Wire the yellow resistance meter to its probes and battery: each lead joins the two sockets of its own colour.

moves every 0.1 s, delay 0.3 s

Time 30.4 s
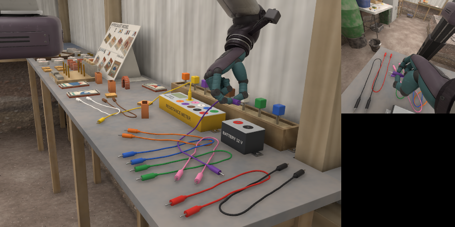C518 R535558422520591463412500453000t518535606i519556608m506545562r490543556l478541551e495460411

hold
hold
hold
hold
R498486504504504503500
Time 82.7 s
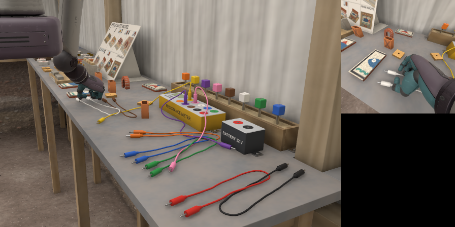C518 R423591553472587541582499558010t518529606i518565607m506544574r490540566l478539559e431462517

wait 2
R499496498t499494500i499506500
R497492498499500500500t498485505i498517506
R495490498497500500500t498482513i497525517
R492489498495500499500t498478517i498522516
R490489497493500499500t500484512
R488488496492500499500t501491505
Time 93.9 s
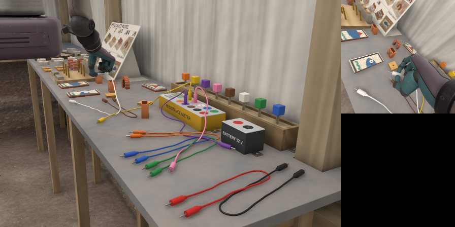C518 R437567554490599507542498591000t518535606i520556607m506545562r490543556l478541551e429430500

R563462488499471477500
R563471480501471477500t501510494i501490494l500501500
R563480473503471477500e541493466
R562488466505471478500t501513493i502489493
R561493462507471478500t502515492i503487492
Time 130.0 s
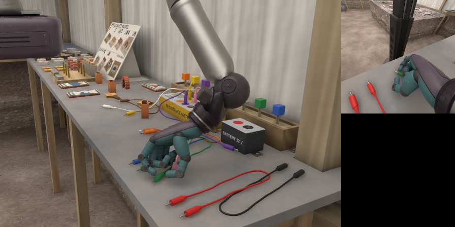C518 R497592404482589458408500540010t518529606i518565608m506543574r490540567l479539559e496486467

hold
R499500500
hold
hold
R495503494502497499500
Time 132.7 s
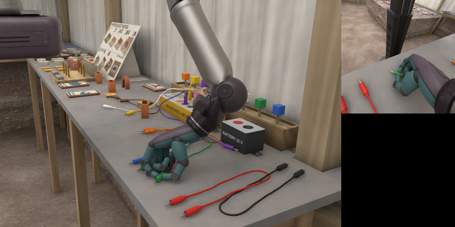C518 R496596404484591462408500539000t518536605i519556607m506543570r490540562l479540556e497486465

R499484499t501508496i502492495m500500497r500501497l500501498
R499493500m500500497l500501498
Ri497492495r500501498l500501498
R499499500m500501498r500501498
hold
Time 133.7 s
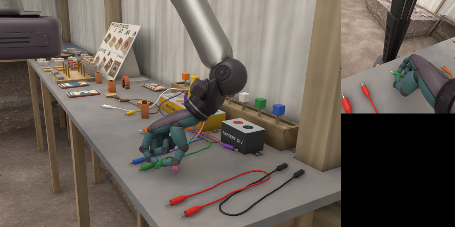C518 R496587404487594469408500539000t518535606i519556607m506545563r490542556l478542551e497477463

R504472509511501495500
R511455516518501493500
R518444523523502490500t502510495i502491495
R526439530525502489500
R531439534526502489500t502512494i502489494
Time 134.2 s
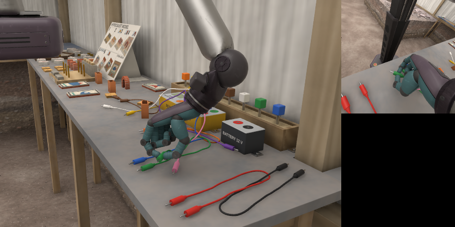C518 R498580407491597479408500539000t518535606i519556607m506545563r490543556l478542551e496468461

R534441537527502489500t502514492i502487492
R536444541528501488500t502516491i503485490
R536452548529502487500t502518490i503484489
R535463556529502486500t503519488i504482487
R533476563529502486500
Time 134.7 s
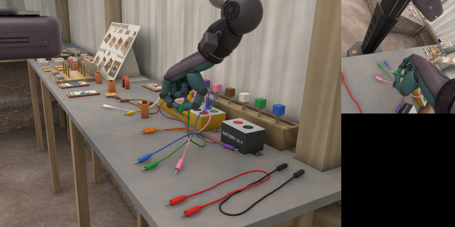C518 R511556423506598516409499542000t519536606i519556608m506545563r490543556l478542551e490445452

R530486568529502486500t503521487i505481486
R529493571529502486500i504481487
R527499573529503486500
R524507573528503486500
R520517572527503487500
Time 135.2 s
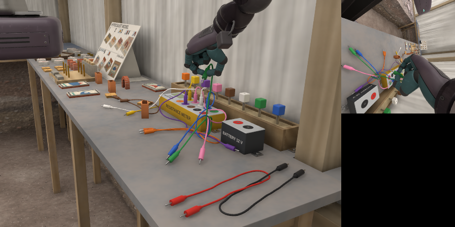C518 R527545453526578556410499544000t519536606i519556608m506545563r490543556l478542551e487439447

R514530568525502488500
R510542562523502489500
R505554549520502490500
R502560535516502491500
R499557520512502493500
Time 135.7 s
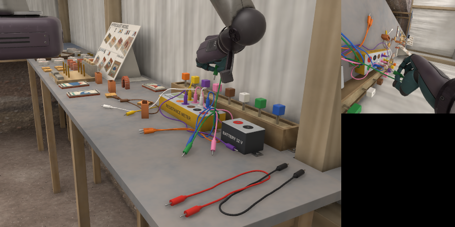C518 R534551480538551577411498545000t519536606i519556608m506545563r490543556l478542551e494450446

R498547509508501496500
R498529503504501498500
Rt501518489i504482487
Rt501513493i503485491m500500499l500500499
Rt500509496i502490494r499501499
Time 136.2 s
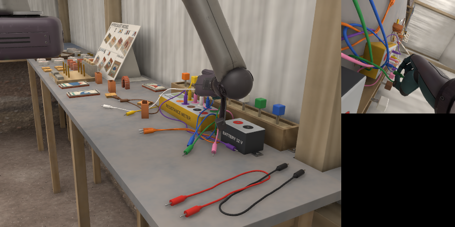C518 R535572490543533584412497547000t519536606i519556608m506545563r490543556l478542551e501472443

R499501499
hold
R499500499r500500501
hold
hold
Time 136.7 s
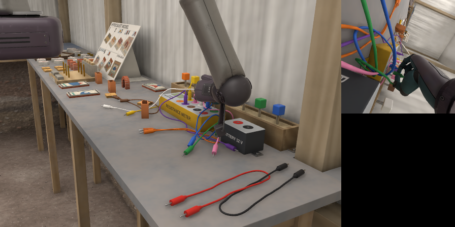C518 R535572490544533584412498547000t519536606i519556608m506545562r490544555l478542550e501473443

hold
hold
R499500493503500499500
R499501488506500498500
R501504491506500498500
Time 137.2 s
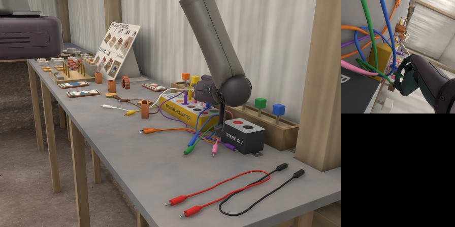C518 R535572490544533584412498547000t518536607i519556608m506545562r490544556l478542550e501473443

R505507499
R509506510
R511504516
R511501517
R508500513
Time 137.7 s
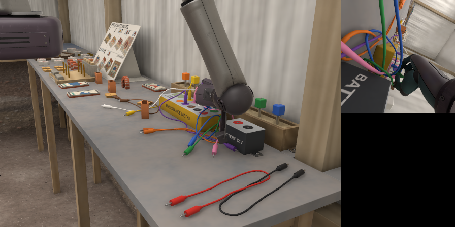C518 R537574488544527585412496547000t518536607i519556608m506545562r490544556l478542550e502479440

R499499504
R490498495
R485494490
R486491490
R491491493
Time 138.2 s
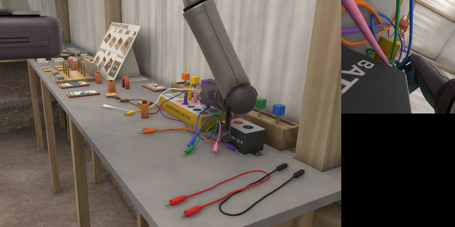C518 R538574492544527585412496547000t518536607i519556608m506545562r490544556l478542550e502480442

hold
hold
hold
hold
R499502500502500501500
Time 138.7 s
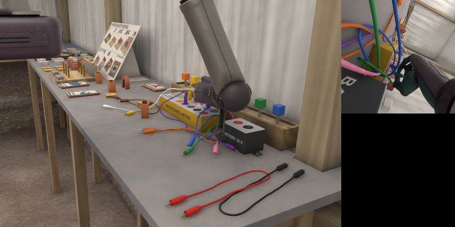C518 R535572490544527585412497547000t518536607i519556608m506545562r490544556l478542550e501476442

R499506500503500501500
R499510500
R499511500
R499508500
hold
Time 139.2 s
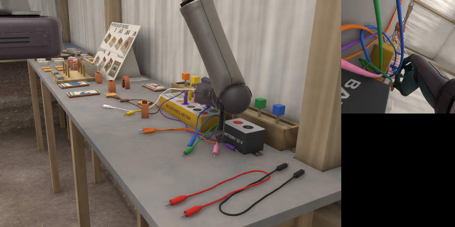C518 R535574490544526586412494547000t518536607i519556608m506545562r490544556l478542550e502479441

hold
Rt501512493i501488493m500500501l501500501
Rt502514491i502486491
Rt502516490i501484489
Rt502518489i499482487
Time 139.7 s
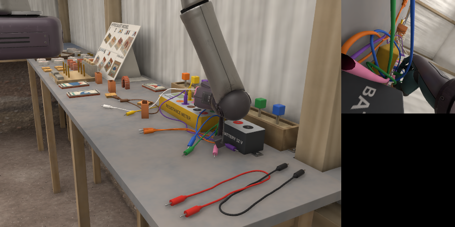C518 R535576490544525586412494547000t518536606i523556609m506545562r490544556l478542551e502481441

Rt503517490i502483489
R499502500t502512493i502487492m500500499r500500499l500500499
R500506500t502511494i502488493
R501510499t503512494
R502512498t503514492i502485491l500500501
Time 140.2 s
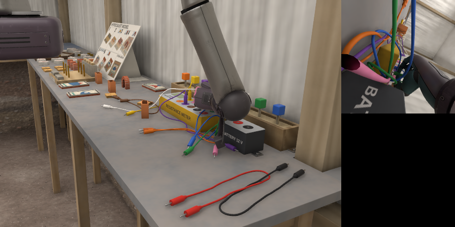C518 R535576490544525586412494547000t516536606i519556608m506545562r490544556l478542550e502481441

R502512498t504516490i503483489m500500501
R502513498t504519489i503481487
R501512498t505520487i505479485
Rt505522485i505477482
R500504499t506522485
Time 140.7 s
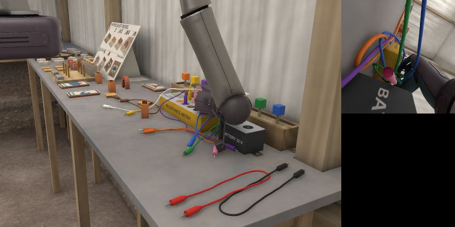C518 R536579489544525586412494547000t515537605i518557608m506545563r490544555l477542551e502485440

R498499501
R497497501
R497497501500500500500
hold
hold
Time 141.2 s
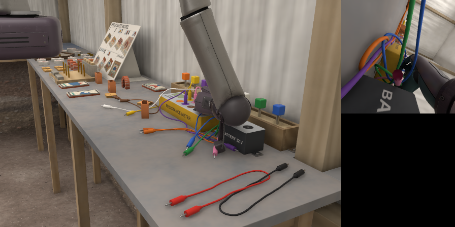C518 R535579489544526586412494547000t516537606i519556608m506545563r490544555l477542551e502484441

Rt504521486i504478484
Rt505523484i505477482
Rt504522485i504478483r500499501
R498499500t503515491i503486490m500499503r500498502l501498502
R497497497t502502499i500500497m500498507r500498507l502496504
R492491489498500501500t501493500i499508499m500500508l501498507e500488494
R487480481494500502500t501492501i499509499m500500507r500499504l500499504
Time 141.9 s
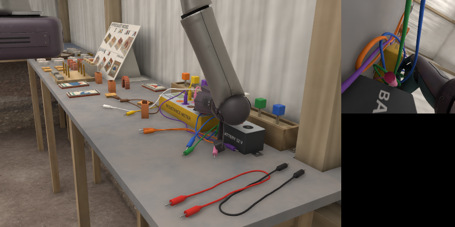C518 R535579489544526586412494547000t517537606i519556608m506545564r490543556l478542551e502484441

R482464479485501505500t500493501m500500505r500500502l500499503
R478454487477503508500t500497500r500500502l500500502
R473453506472507513500t500500499i500500501r500500502l501500502
R466460523470512517500r500500502
R462468537471515520500t500501500i500499500
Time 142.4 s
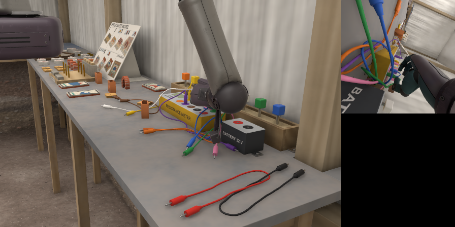C518 R531570484544539581413497548011t518528607i518565607m506544574r490541563l478538558e500467442

R459475544473517522500r500499501
R457480550474518524500r500499501
R455484553475517525500
R452488557476516526500
R450493559477515526500
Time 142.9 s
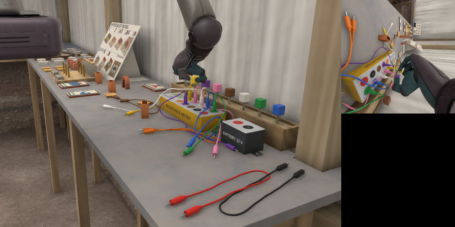C518 R515558496540578548425497566010t518529606i518565608m506543574r490540566l479539559e481437463

R449496560479515526500
R449499561480514526500
R449502560481513527500
R449507560482513527500
R450516558484512526500
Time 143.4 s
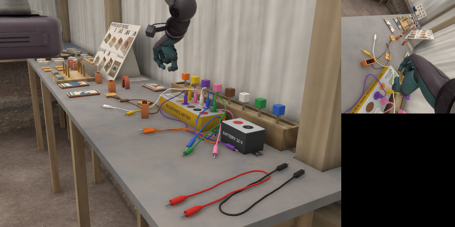C518 R492557522510599510444497582009t518530606i518565608m506543574r490540566l479539559e463430482

R452526555486511524500
R456539550488510522500
R461549544490509520500
R468558535492509519500
R475560526494508517500
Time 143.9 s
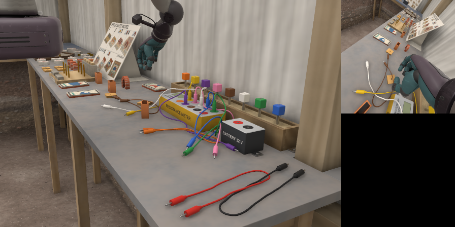C518 R471566544475596489458500591009t518530606i518565608m506543574r490540566l479539559e456443499

R482555516495507514500
R489543509497506510500
R494525504498504506500
hold
hold
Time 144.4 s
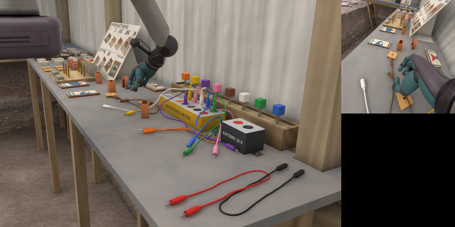C518 R461587553455588484466500594009t518530606i518565608m506543574r490540566l479539559e460469508

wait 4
R500499498
hold
hold
hold
R496502496501507499500
R492505494501513498500
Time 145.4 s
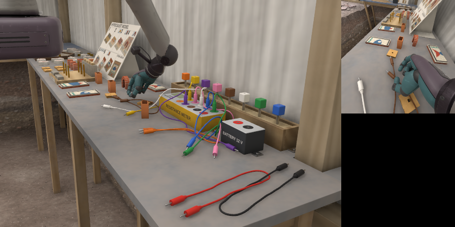C518 R461590554453587484468500595009t518530606i518565608m506543574r490540566l479539559e461472508

R487508491501519498500
R486510490501521498500
R488513489500518498500
R492515490500513498500
R495511493500507499500
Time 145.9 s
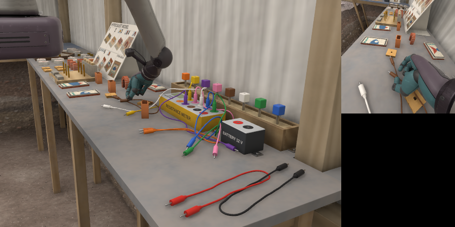C518 R457593552452588495488499599009t518530606i518565608m506543574r490540566l479539559e462468506

hold
hold
hold
R499502497499500500500i500500502
hold
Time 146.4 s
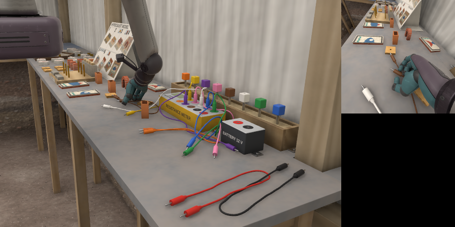C518 R456595551453588500497499600009t518530606i518565607m506543574r490540566l479539559e464468505

hold
Ri499500502
hold
hold
R498503497
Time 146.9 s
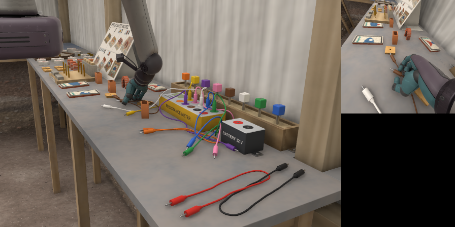C518 R456595551453588499497499600009t518530606i518564607m506543574r490540566l479539559e464468505

hold
hold
hold
hold
Rt500503500i500497501
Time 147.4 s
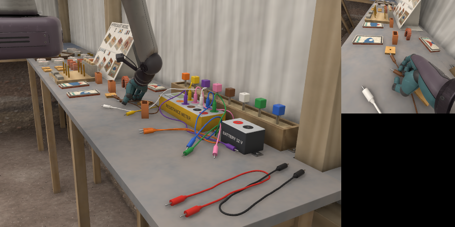C518 R456595551453588500497499600009t518530606i518564607m506543574r490540566l479539559e464468505

Rt500505500i500495501
Ri500500501
Ri500501500
hold
Rt500501500
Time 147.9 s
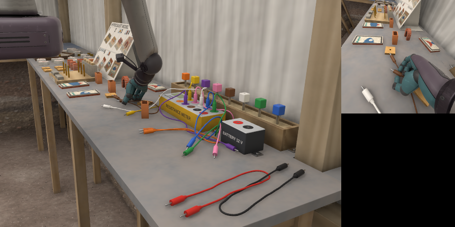C518 R456595551453588500497499600004t518534607i518563607m506543574r490540566l479539559e464468505

Rt500498499i500499500
Rt501504497i501493498m500500498r500500498l500501499
Rt501512493i502487494m500500497r500500497l500500498
Rt502518490i503482491m500500497r500500497l501500497
R499500497t502516491i503484492m500500497r500500497l501501497
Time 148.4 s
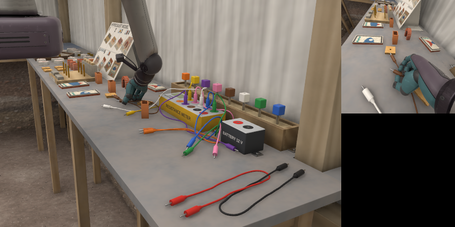C518 R456596551453588499497499600003t518535605i518563606m506544574r490540565l479539559e464468505

R499495497m500500497r500500497l501501497
R499488498500500499500t502516490m500500497r500500497
R499480498500500496500t502516490i503483490m500500497r500500497l500500498
R499473499500500492500t502514492i503485492m500500497l500500498
R499477498500499492500t501509495i502488495m500500497r500501497l500500498
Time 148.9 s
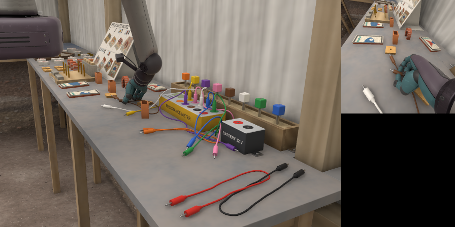C518 R456594550454589499497500600000t518539604i518560606m506544568r490540560l479540554e463467505

Rt501506497i501492497m500500497l500501498
hold
Ri501492496m500501498r500501499l500501499
hold
R499499499t501509495i501490495m500501499r499501499l500501499
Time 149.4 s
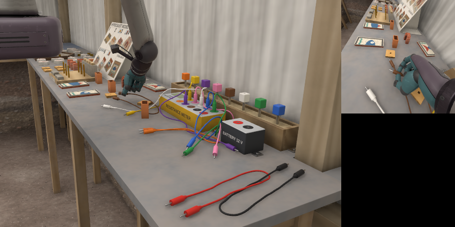C518 R456588550461592499497500600000t518538605i519559607m506544564r490541557l479541552e460458504

Rt501510495r499501499
Ri502489494r499502499
R499499500t502511494
Rr500501500
Ri502488493
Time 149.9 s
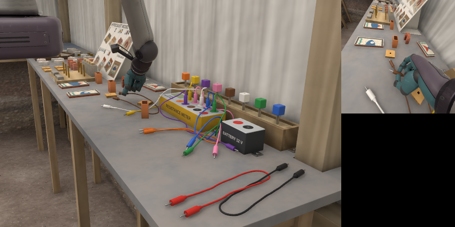C518 R456587550461592499497500600000t517538605i518559607m506545562r490543556l478542551e460458504

Rt502512493
Ri503487493
Rt502513493
Rt502513492
hold
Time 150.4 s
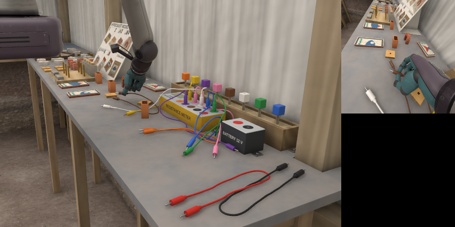C518 R456587550461592499497500600000t518538606i521559608m506545562r490543556l478542551e460458504

hold
hold
Rt504509495i495493496
hold
Rt504509494
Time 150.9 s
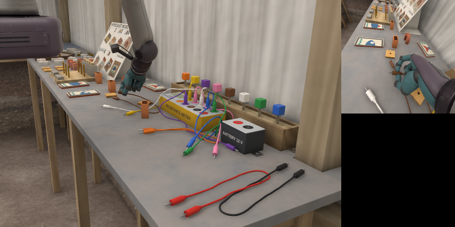C518 R456587550461592499497500600000t516538606i525557607m506545562r490543556l478542551e460458504

hold
hold
R500501499
R500507499501501502500t502511494i502491495
R501515499501501505500
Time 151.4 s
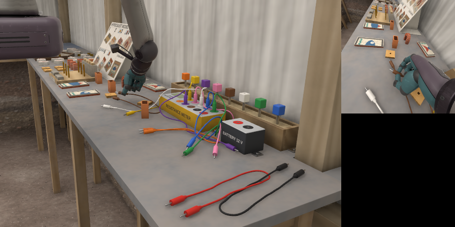C518 R456587550461592499497500600000t518538606i519559608m506545562r490543556l478542551e460458504

R501519499501501506500i502490494
R502519499501500506500t502512493
R501513500501500504500i501489494
Ri501489493
hold
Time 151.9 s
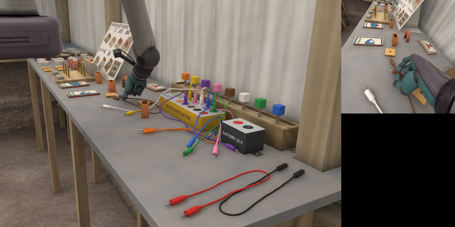C518 R456594550455589500497499600000t519538606i520559608m506545562r490543556l478542551e463465505

hold
hold
hold
Rt501510495i500491495
Rt501503498i500497498
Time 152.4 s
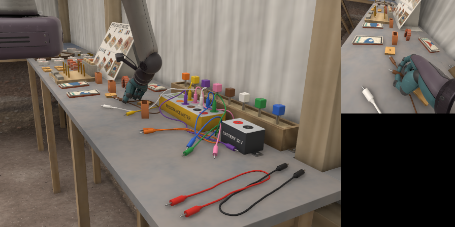C518 R456595551454589500498498600000t519538606i520559608m506545562r490543556l478542551e464467505

Rt500499500i500501500
Rt500496500i500503500
Rt500495501i500505500
Rt500493502i499506500m500499505r500498503l500498504
Rt499495501i498503500m500499506r500496505l500499503
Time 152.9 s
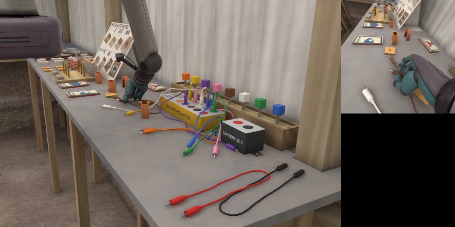C518 R456595551454589500498499600001t519536606i520560608m506545562r490543556l478542551e464467505

Rt499497500m500501507r500499505l501498506
Rm500500506r500500503l501499503
Rm500499505r500500502l500500503
R499498498m500499504r500500502l500500502
R499493498r500500502
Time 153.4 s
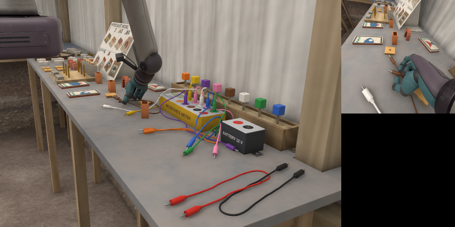C518 R456595551454589500498499600010t518530607i518565608m506544571r490541562l478540556e464467505

R501487498r500500502l501500502
R509483497r500500502
R517484495r500500502
R516488494l500499501
R511493496
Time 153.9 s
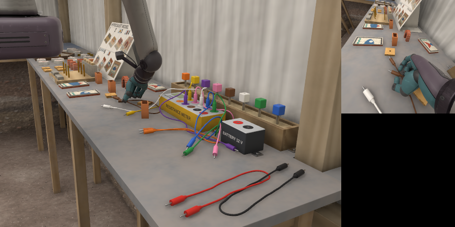C518 R457591550454589500498498600010t518529607i518565608m506544574r490541565l479540559e463465504

hold
hold
hold
R493503500499501501500
R487508501499502502500
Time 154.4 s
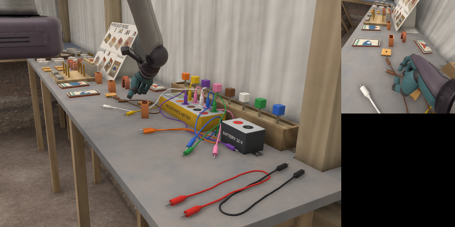C518 R461589549454589500498499600010t518529607i518565608m506544574r490541566l478539560e464463503

R481512501499503503500
R480514501499504504500
R484514500
R490514499
R495510498
hold
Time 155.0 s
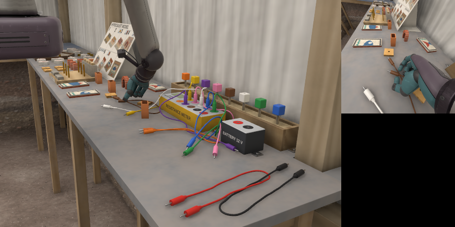C518 R456593550451587501501500600010t518529607i518565608m506544574r490541566l478539560e464466504

Ri499500501
hold
Rr500499501
Ri499501502
hold
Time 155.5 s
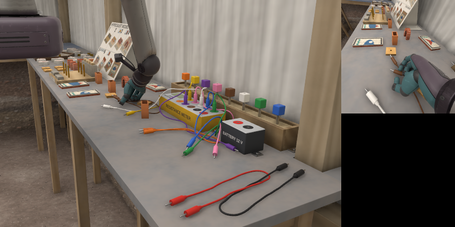C518 R454595550450587501502500600009t518529607i518564607m506543574r490541566l478539560e464468505

hold
hold
R499503497i499501503
hold
Rr500501500
